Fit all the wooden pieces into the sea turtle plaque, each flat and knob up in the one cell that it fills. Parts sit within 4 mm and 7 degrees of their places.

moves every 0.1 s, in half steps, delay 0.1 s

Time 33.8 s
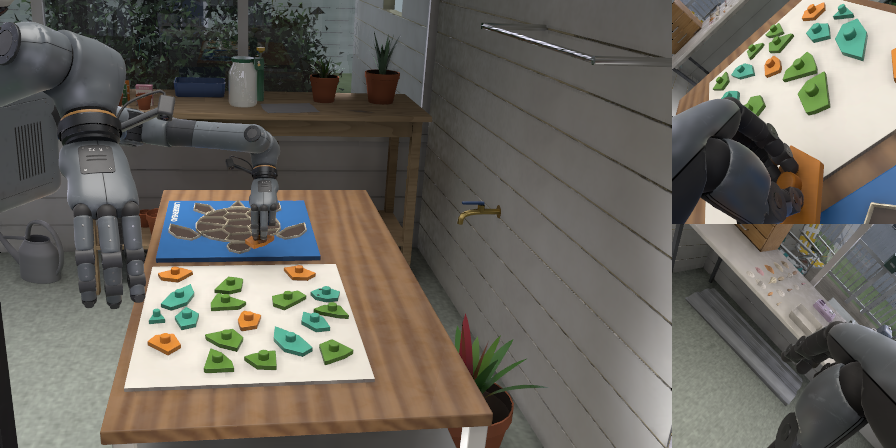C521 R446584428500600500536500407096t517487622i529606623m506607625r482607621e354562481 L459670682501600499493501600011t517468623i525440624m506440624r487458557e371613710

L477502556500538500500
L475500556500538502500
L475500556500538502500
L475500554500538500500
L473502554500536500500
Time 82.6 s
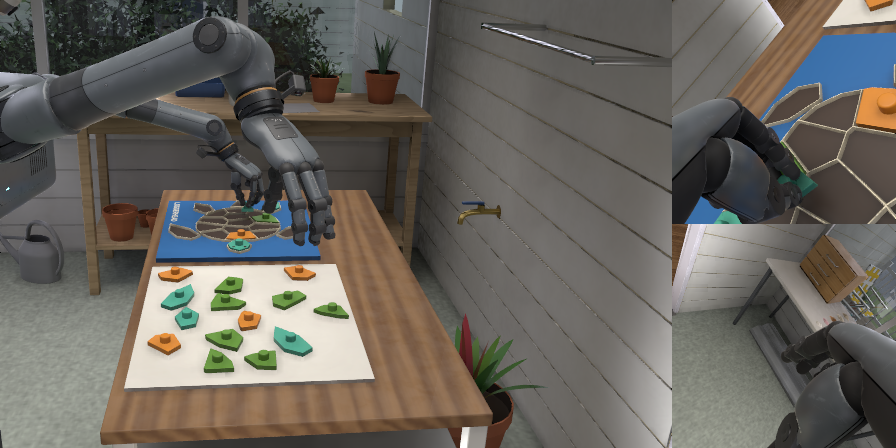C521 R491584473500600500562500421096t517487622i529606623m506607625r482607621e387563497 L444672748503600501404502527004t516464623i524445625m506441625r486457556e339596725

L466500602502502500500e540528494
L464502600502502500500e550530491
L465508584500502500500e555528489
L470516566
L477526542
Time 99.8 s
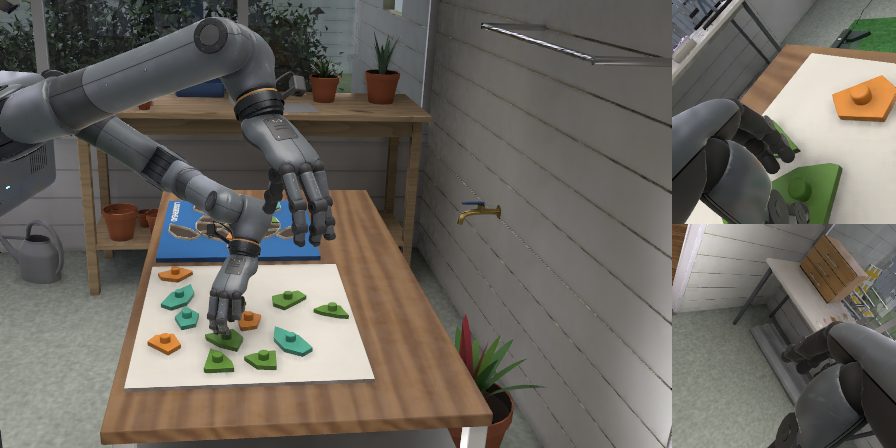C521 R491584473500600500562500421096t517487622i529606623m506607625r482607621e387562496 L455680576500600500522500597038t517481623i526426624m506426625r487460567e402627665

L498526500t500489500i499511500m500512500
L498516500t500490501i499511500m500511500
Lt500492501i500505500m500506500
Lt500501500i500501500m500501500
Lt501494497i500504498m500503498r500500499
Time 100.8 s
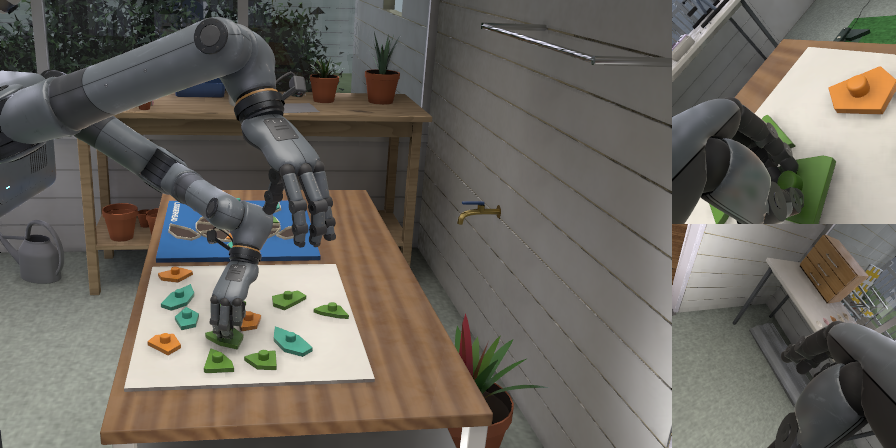C521 R491584473500600500562500421096t517487622i529606623m506607625r482607621e387562496 L455682576500600500523500597012t517468623i525439624m506441624r487460564e402628665

L498476500r500500497
L498492500
L498500500r500499497
hold
L496498504
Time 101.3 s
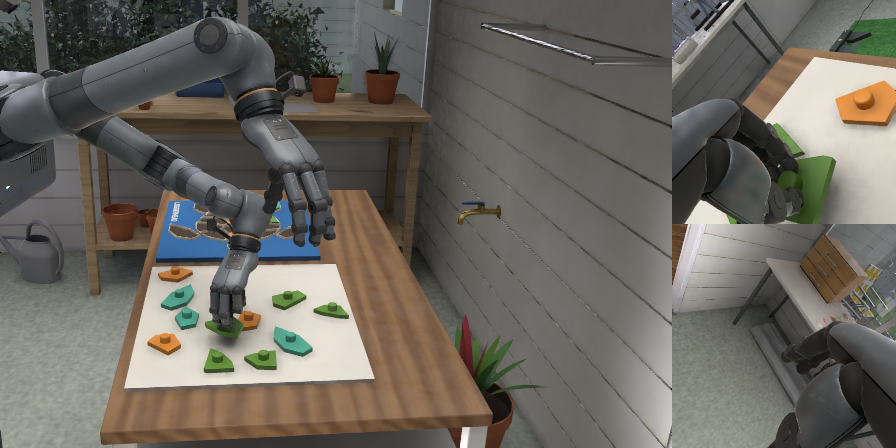C521 R491584473500600500562500421096t517487622i529606623m506607625r482607621e387562496 L455677576500600500522500597011t517468623i525439625m506441624r487459559e403626666

L499488520r500499498
L502478540
L504476564
L503480586
L504488602
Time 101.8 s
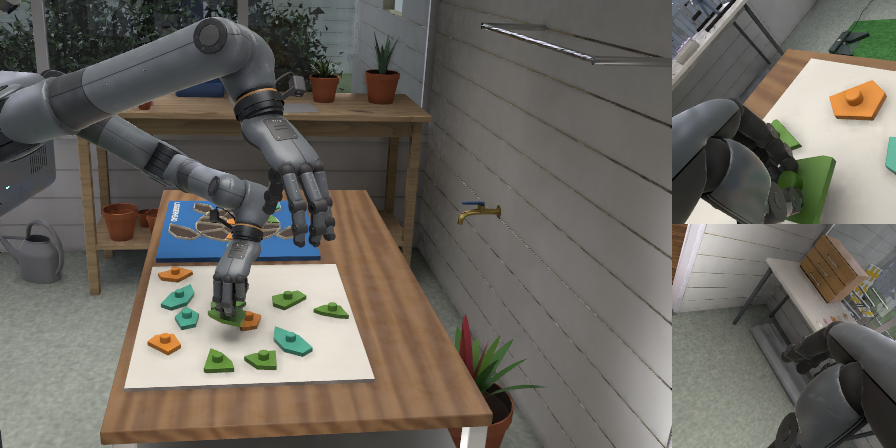C521 R491584473500600500562500421096t517487622i529606623m506607625r482607621e387562496 L456672586501600500522500597011t517468623i525439625m506441624r487458556e400625676

L501496608e480486563
L499500608
L497502608
L495502609
L491502609
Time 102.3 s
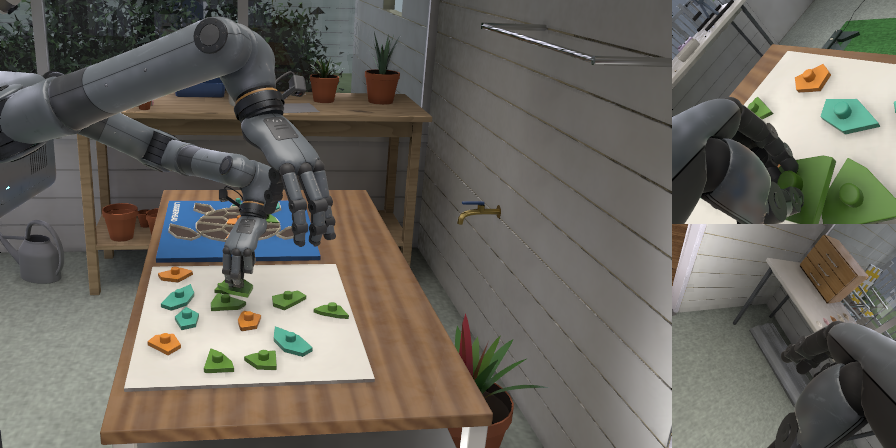C521 R491584473500600500562500421096t517487622i529606623m506607625r482607621e387562497 L455671616501600499522500597011t517468623i525439625m506441624r487458556e391622695

L489502609500500502500
L485502609
L483502609
L481502607500500500500
L479502608e468474534
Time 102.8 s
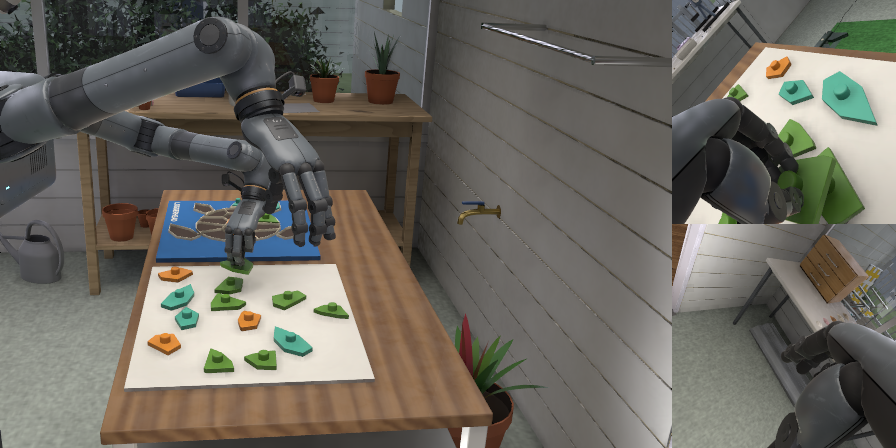C521 R491584473500600500562500421096t517487622i529606623m506607625r482607621e387562497 L452671643500600499522501597011t517468623i525439625m506441624r487458556e381617707

L474502606e468472532
L472502606e470476526
L470502606500498502500e469478522
L466502604e471476520
L464502604e473478518
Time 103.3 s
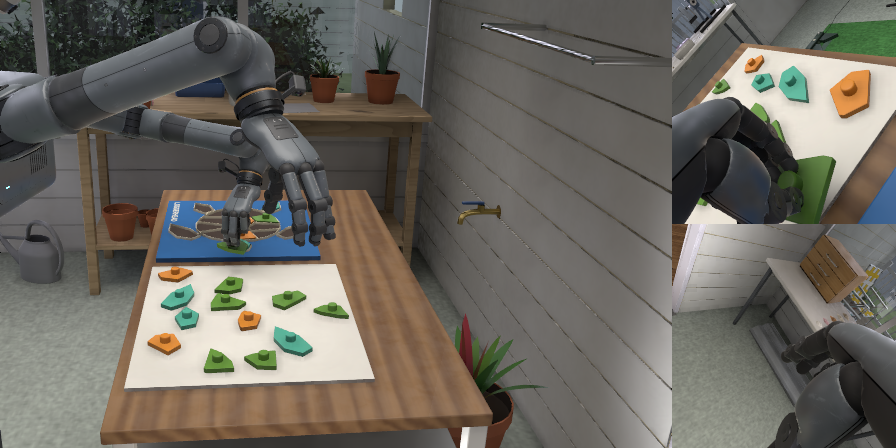C521 R491584473500600500562500421096t517487622i529606623m506607625r482607621e387562497 L445671675501600499522501598011t517468623i525439625m506441624r487458556e365607719

L462502603500500500500e477476515
L460502603
L456502601
L454506597498500502500
L459514585
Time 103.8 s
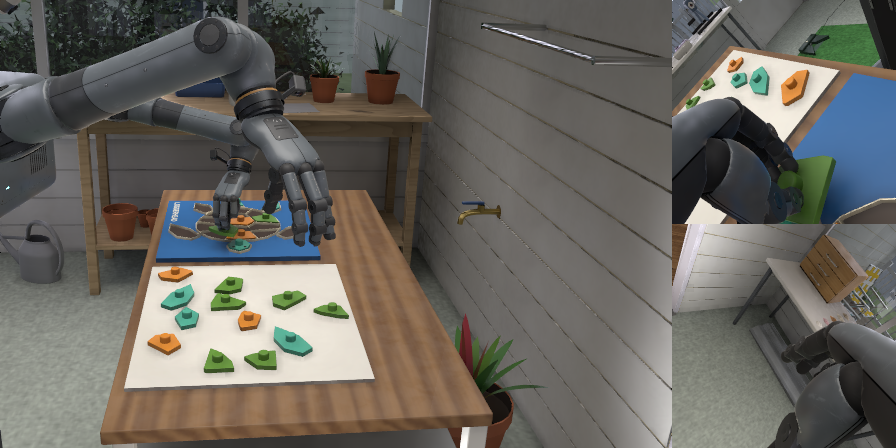C521 R491584473500600500562500421096t517487622i529606623m506607625r482607621e387562497 L435671700501600498522501598011t517468623i525439625m506441624r487458556e357600723

L466522564
L477528542
L485530521
L492520506
hold
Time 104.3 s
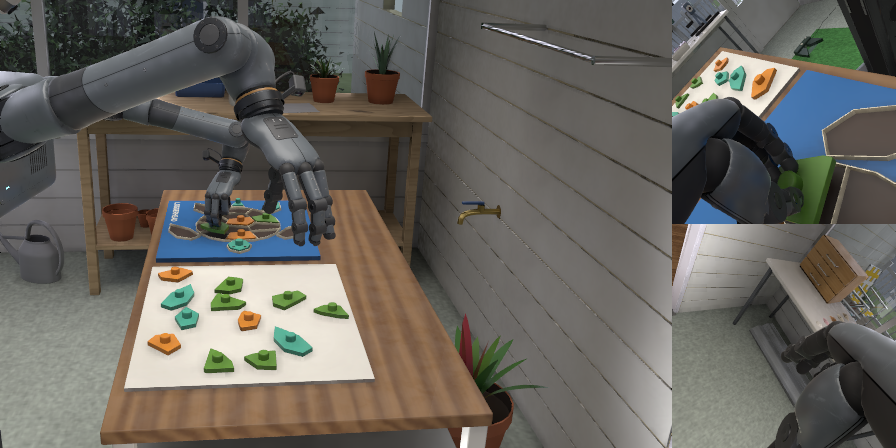C521 R491584473500600500562500421096t517487622i529606623m506607625r482607621e387562497 L428678716500600497522503598011t517468623i525439625m506441624r487458556e354601723

hold
hold
hold
L498504500
L498508500
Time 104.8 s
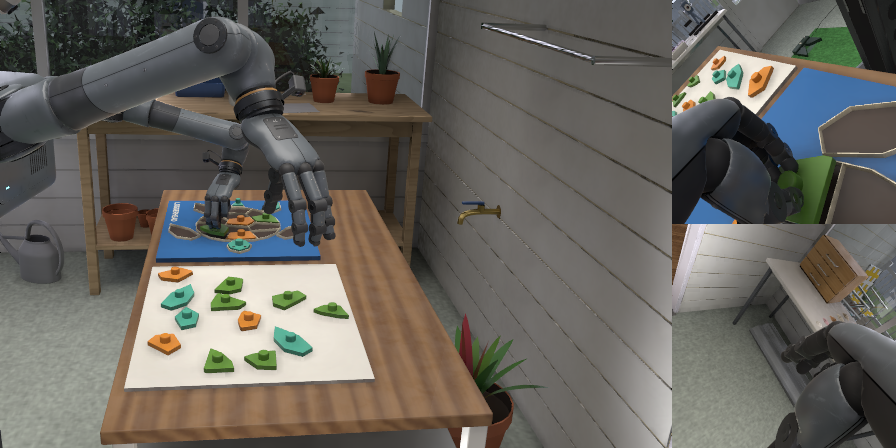C521 R491584473500600500562500421096t517487622i529606623m506607625r482607621e387562497 L428678716500600498522502598011t517468623i525439625m506441624r487458556e354601723

L496512498500502500500t501484495i499511496r500499500
L496512498
L496512498
L496510500
L496506500
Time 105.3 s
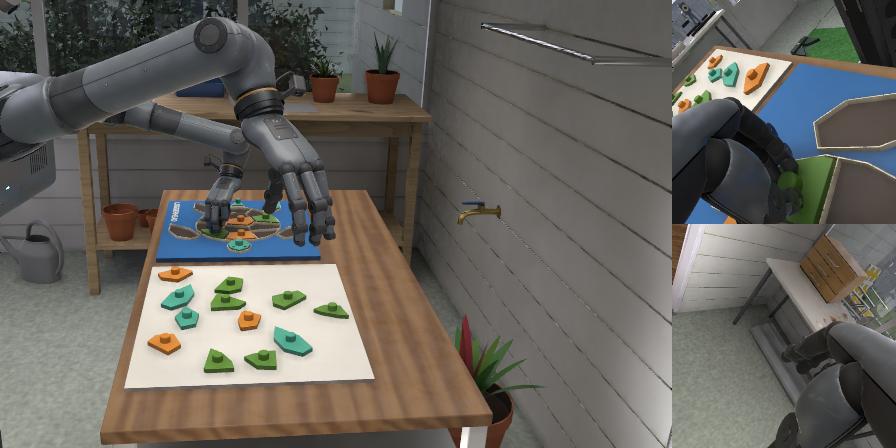C521 R491584473500600500562500421096t517487622i529606623m506607625r482607621e387562497 L428681716500600498523502597011t516468623i525439624m506441624r486457556e355603722

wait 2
Lt501487497i499508498m500506498
L496500500t500496499i500503499m500502499
Lt500501500i500499500m500499500
Lt500501500m500499500
Lt500502500i500498500m500498500
L496498498t500503500i500498500m500498500
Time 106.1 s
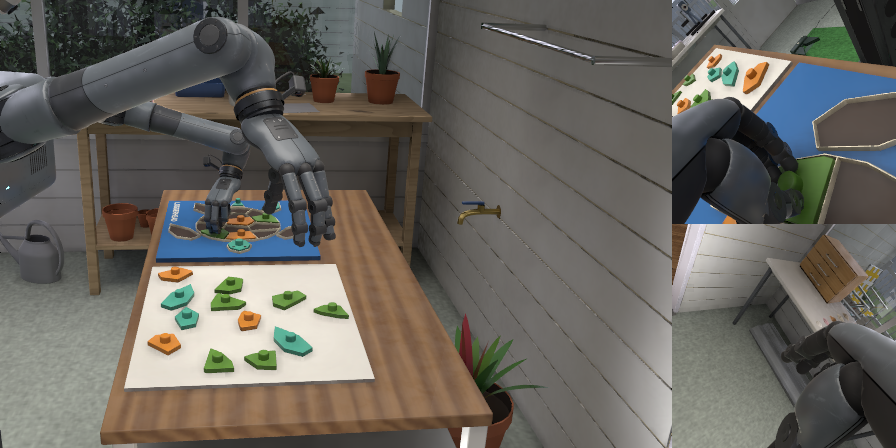C521 R491584473500600500562500421096t517487622i529606623m506607625r482607621e387562497 L428681716500600498523502597015t516470623i525437625m506439625r486457556e355603722

L496486498t500506500i501494500m500493500r500501502
L498472498t500511500i501490500m500487500r500501505
L497466488500496500500t500508500m500490500r500501505
L498464472500492500500r500501505e500478504
L499466448502488500500t501501500r500501505
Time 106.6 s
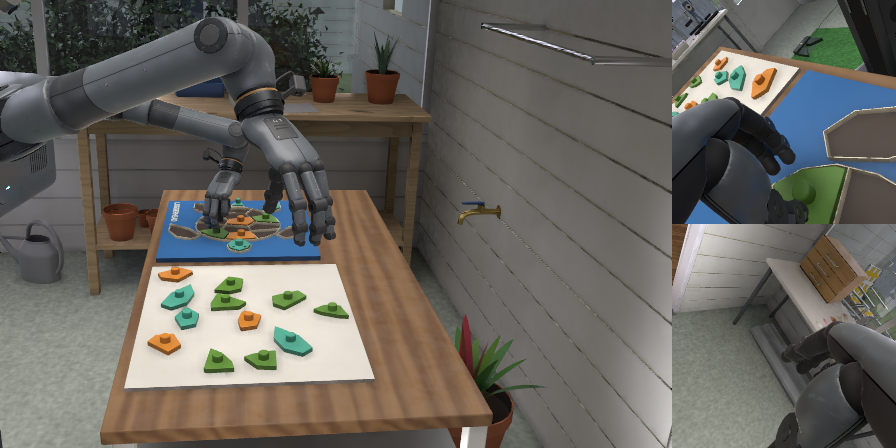C521 R491584473500600500562500421096t517487622i529606623m506607625r482607621e387562497 L428674713500600498520502598037t516480623i526427625m506427625r487458562e353598724

L500474428502486500500r500501504
L497486412500486498500r500501503
L492494402500484498500
L486498399500484500500e502492500
L480500399500484500500e504492500
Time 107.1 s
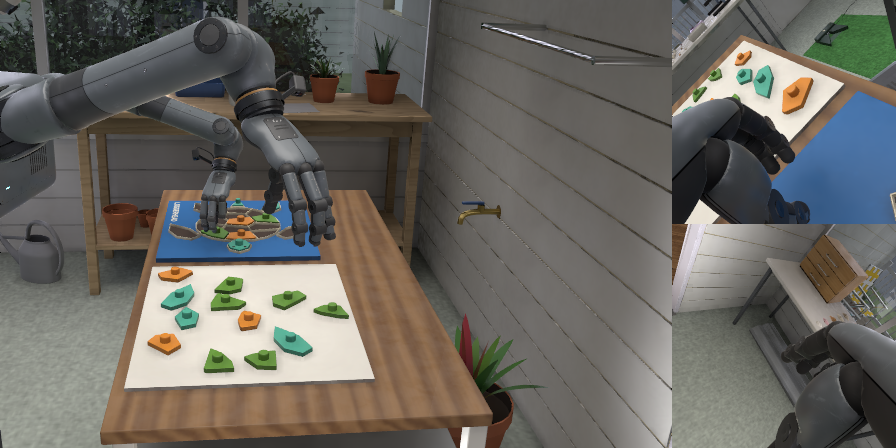C521 R491584473500600500562500421096t517487622i529606623m506607625r482607621e387562497 L428670689500600500506500600037t517480623i526426625m506426625r487460566e350591725

L474500399500484498500e502492500
L466500402500486498500e502492500
L458510404500486498500e502498500
Re515502517 L452524409500484498500e506508500
L455526423500486498500
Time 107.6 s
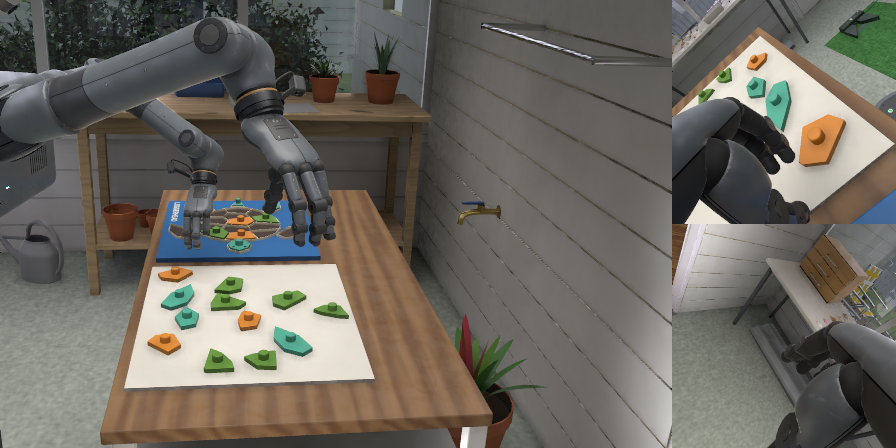C521 R491584473500600500562500421096t517487622i529606623m506607625r482607621e387562497 L420673662500600501492499600037t517480623i526426625m506426625r487460567e349586725

L458524436500490498500
L467524454500494498500
L476520471
L485512487
hold
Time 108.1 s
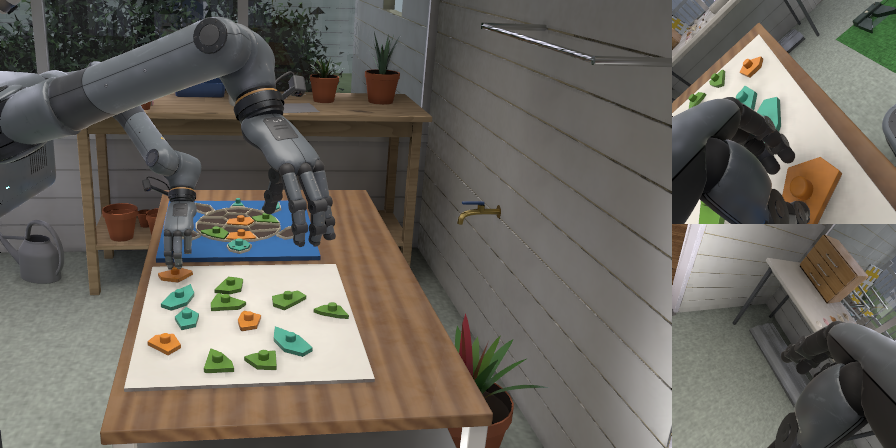C521 R491584473500600500562500421096t517487622i529606623m506607625r482607621e387562497 L413679651501600501487499599037t517480623i526426625m506426625r487460567e349589725

hold
L498500500500498500500
hold
hold
L498514502t500498501i500503500m500503500
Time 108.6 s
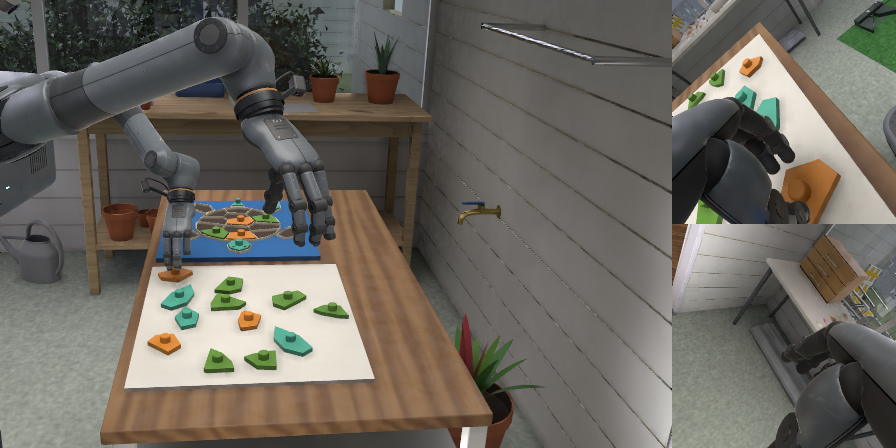C521 R491584473500600500562500421096t517487622i529606623m506607625r482607621e387562497 L413679651501600501486499599037t517480623i526426625m506426625r487460567e349590725

L500526502t500492501i499509500m500509500
L500526502t500488500i499512500m500512500
L498516502t500487500i499512500m500512500
Lt500497499i500502499m500501499
L496502500t501492497i500504498m500503498r500500498
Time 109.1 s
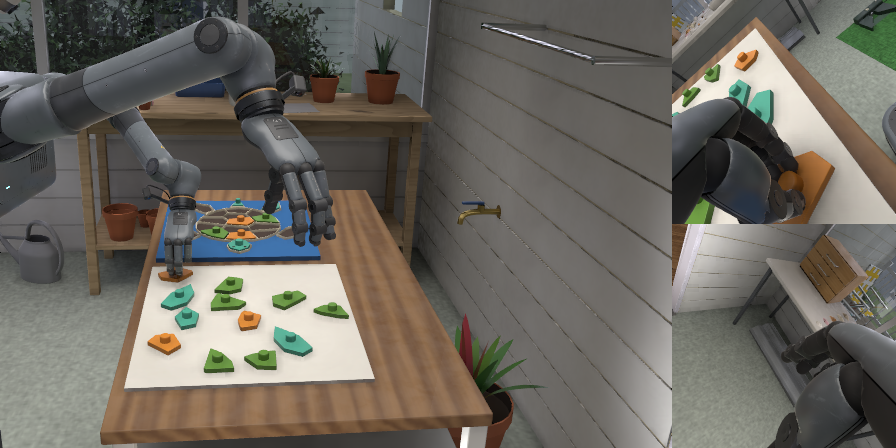C521 R491584473500600500562500421096t517487622i529606623m506607625r482607621e387562497 L413684651501600501486499599015t517470624i525438625m506439625r487460567e349595725

Lt501485495i499507497m500506497r500500497
L498500500t502482494i499510497m500508497r500500497
L498490500r500500497
L496478502i499510497m500507497r500500497
L496468502r500500497
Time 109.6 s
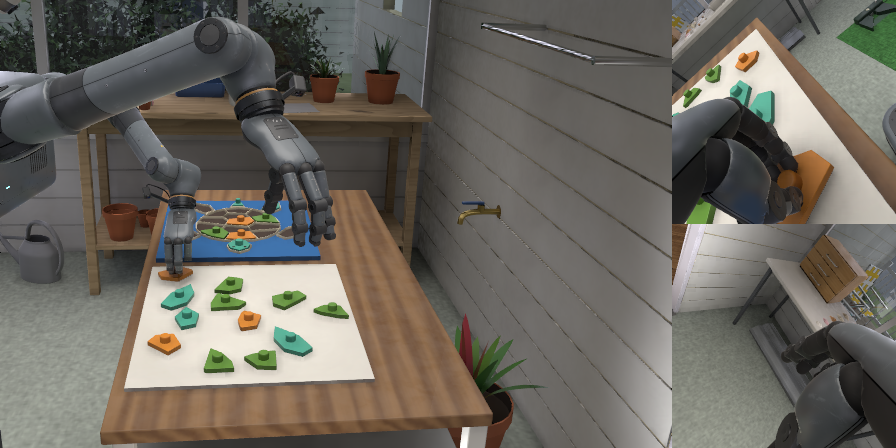C521 R491584473500600500562500421096t517487622i529606623m506607625r482607621e387562497 L413681651501600501486499599011t517467623i525438624m506440624r487460562e349593725

L496464500r500500497
L496476500
Lr500499498
hold
hold
Lr500499498
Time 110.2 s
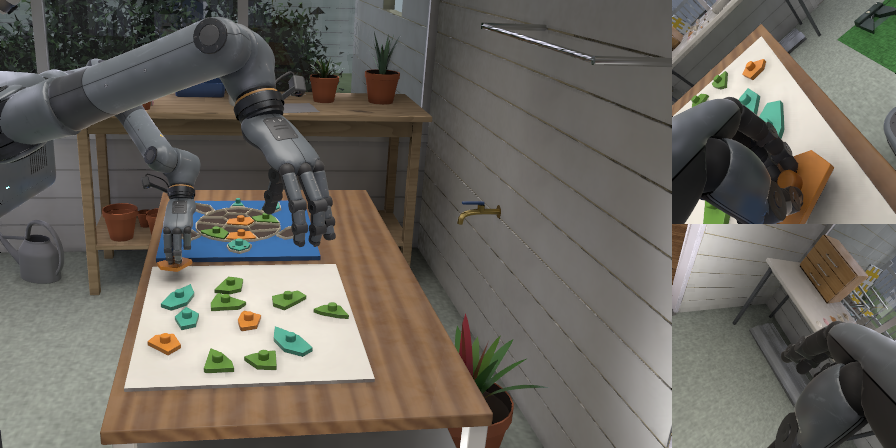C521 R491584473500600500562500421096t517487622i529606623m506607625r482607621e387562497 L413676651501600501486499599011t517467623i525438624m506440624r487459558e349587725

L498498504500502500500
L511488515500508500500
L524476531500514500500
L541474548500520500500
L552480565498524500500
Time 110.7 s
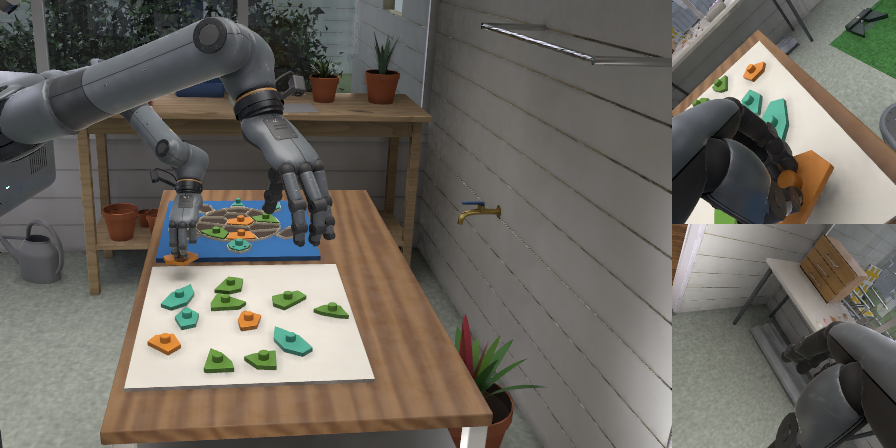C521 R491584473500600500562500421096t517487622i529606623m506607625r482607621e387562497 L417673655501600501494499600011t517467623i525438624m506440624r487458556e350587725

L555488579498526500500
L554496589500526500500
L550500593500526500500
L544502595500526500500
L536504600500526500500
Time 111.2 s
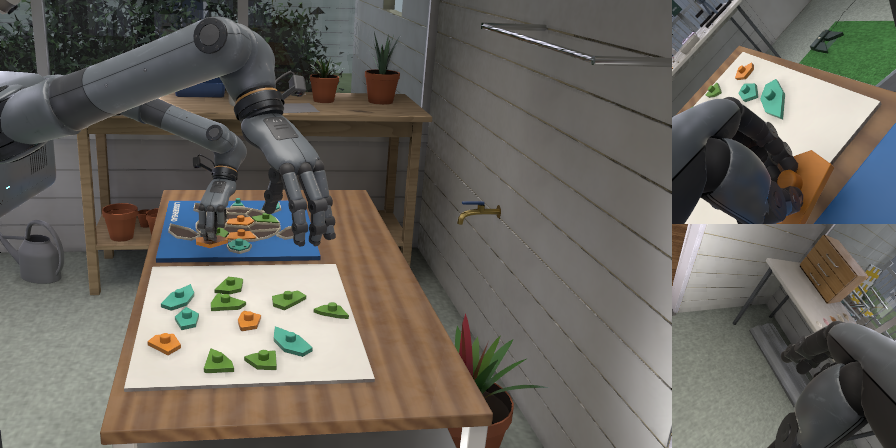C521 R491584473500600500562500421096t517487622i529606623m506607625r482607621e387562497 L433670681501600498521501598011t517467623i525438624m506440624r487458556e357599723

L532502604502526500500
L525502605502526500500
L519504607502526500500
L513506609502526502500
L507508606502524502500
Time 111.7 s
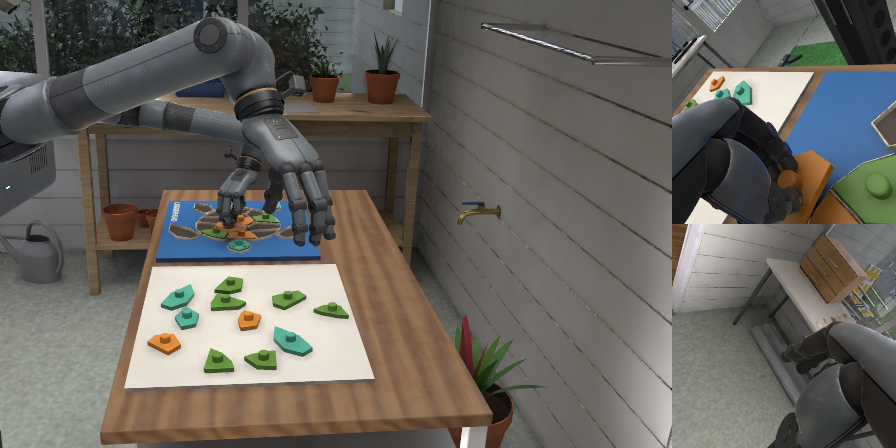C521 R491584473500600500562500421096t517487622i529606623m506607625r482607621e387562497 L440671707500600497542502591011t517467623i525438624m506440624r487458556e365604720

L500516590502520500500
L496522572504514500500
L495528546504508500500
L494530526504504500500
L495522512
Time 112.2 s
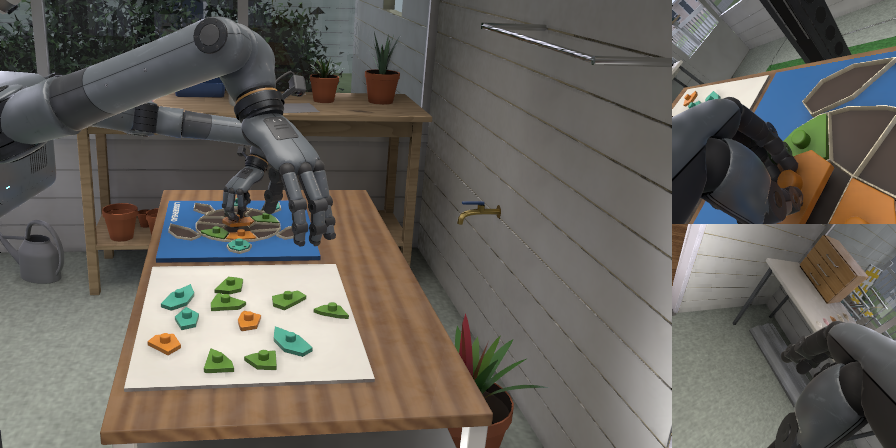C521 R491584473500600500562500421096t517487622i529606623m506607625r482607621e387562497 L440677727499600497554503584011t517467623i525438624m506440624r487458556e377608713

hold
hold
hold
hold
Lm500508496r500499500
L494502498
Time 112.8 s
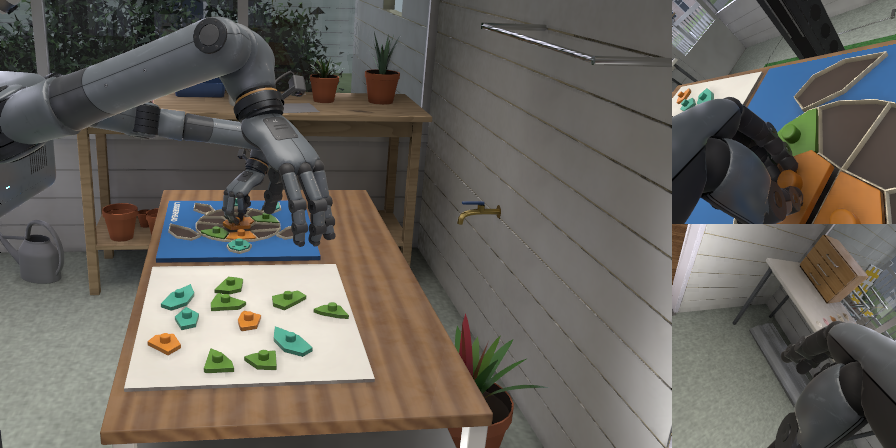C521 R491584473500600500562500421096t517487622i529606623m506607625r482607621e387562497 L440678727499600498554502584011t517467623i525438624m506440624r487458556e378609713

L494506498
L496508498
L496512496
L496512496
L494512498
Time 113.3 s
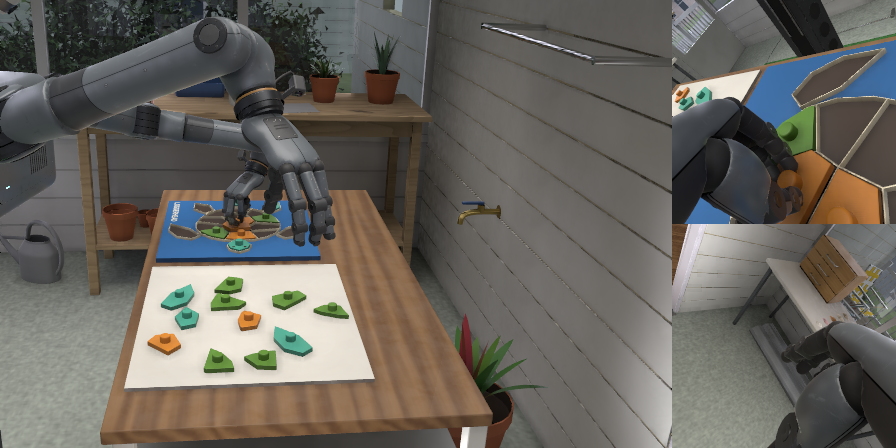C521 R491584473500600500562500421096t517487622i529606623m506607625r482607621e387562497 L440680727500600498554502584011t517467623i525438624m506440623r486457556e378610712

L494508498
hold
Lt502491498i499508498m500506498
hold
Lt502488496m500506497
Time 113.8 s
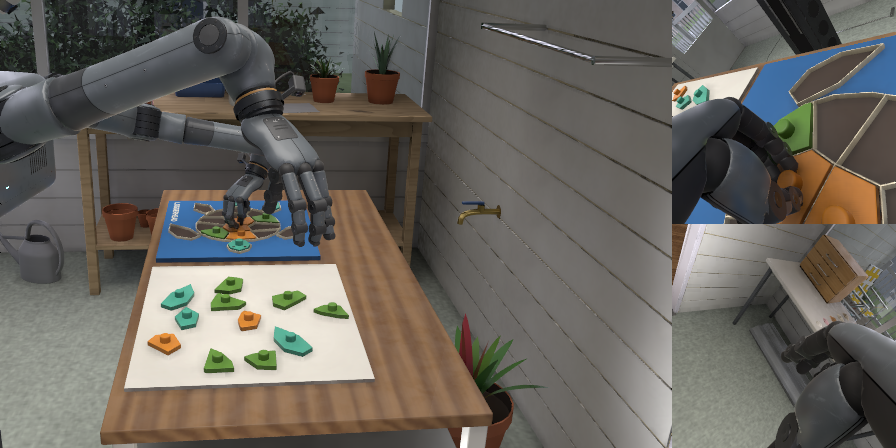C521 R491584473500600500562500421096t517487622i529606623m506607625r482607621e387562497 L440681727500600498554502584012t517467623i525438625m506440624r486457556e378610712

Lt501494499i500504499m500503499
L496502498t500499500i500499500m500499500
Lt500501500m500499500
Lt500501500i500499500m500498500
Lt500502500i500498500m500498500
Lt500503500i500497500m500497500
L494494498t500511500i501492500m500491500r500501504
L494480498t500514500i501491499m500490500r500501505
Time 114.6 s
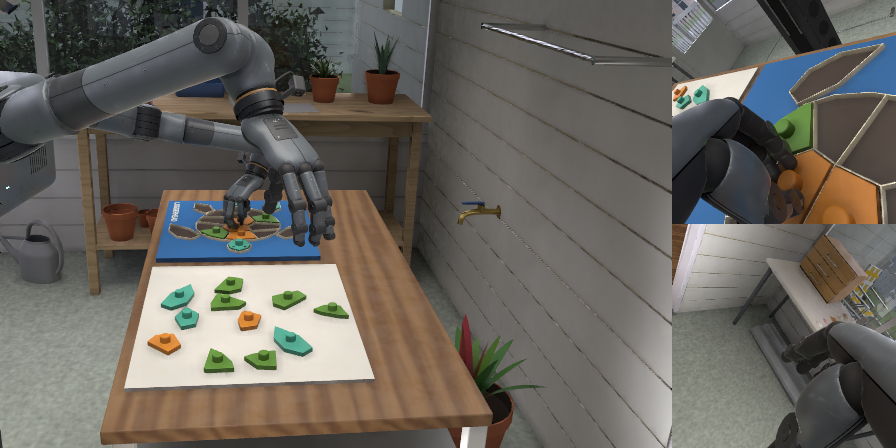C521 R491584473500600500562500421096t517487622i529606623m506607625r482607621e387562497 L440681727499600498554502584019t517470623i525434625m506436624r486457557e378610712

L498468492500496500500t500510500r500501505e506484504
L499462480500490500500t500503500i500497500m500496500r500501505
L502462460500482500500r500501505
L504470438500474498500r500501504
L505480418500468498500
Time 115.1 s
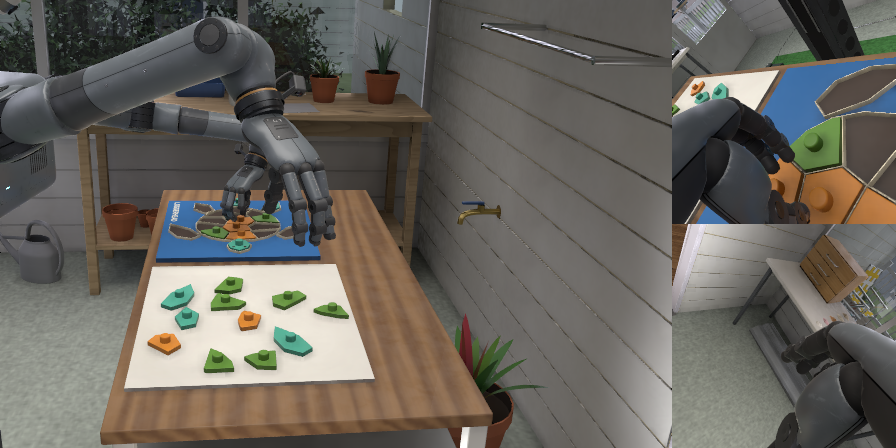C521 R491584473500600500562500421096t517487622i529606623m506607625r482607621e387563497 L441672721500600499546501589038t517481623i526426625m506426624r487459565e374606716

L506490403500466500500
L510496395498466500500
L509500393498466498500e490504503
L509500393500466498500e496504500
L509500393500466498500e500508498
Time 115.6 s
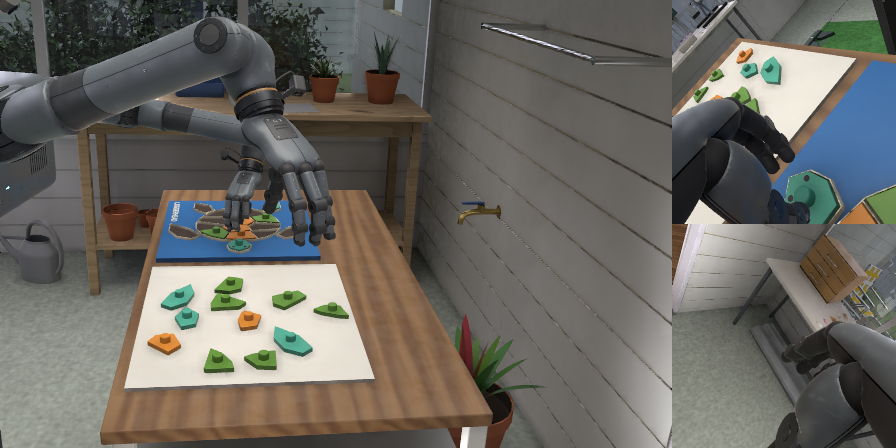C521 R491584473500600500562500421096t517487622i529606623m506607625r482607621e387562497 L445670691500600499513501599038t517481623i526426625m506426624r487460566e364603720

L507500393500466498500
L508500395500466498500
L508500395498466498500
L507500393498466498500
L507500393500466498500
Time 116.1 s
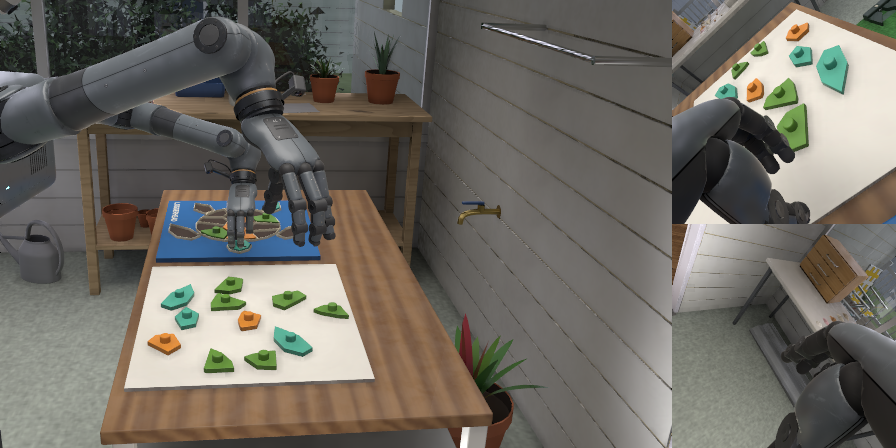C521 R491584473500600500562500421096t517487622i529606623m506607625r482607621e387563497 L448670666500600499485501599038t517481623i526426625m506426624r487460566e363605720

L507498393500466498500
L507498391500466498500
L505500391500468498500
L505500393500468498500
L505498393500466496500
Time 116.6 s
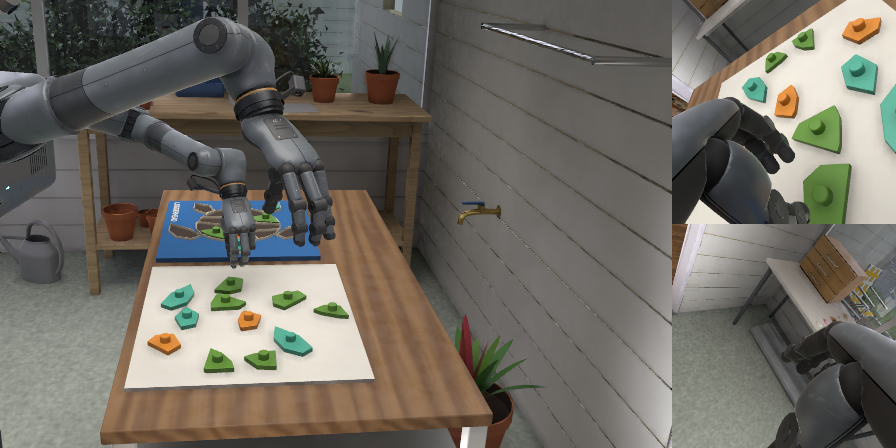C521 R491584473500600500562500421096t517487622i529606623m506607625r482607621e387563497 L451671634500600500453500588038t517481623i526426625m506426624r487460566e371614714

L505498391500466496500
L505498391500466498500
L503498392500466498500
L501498392500466498500
L499500394500466498500
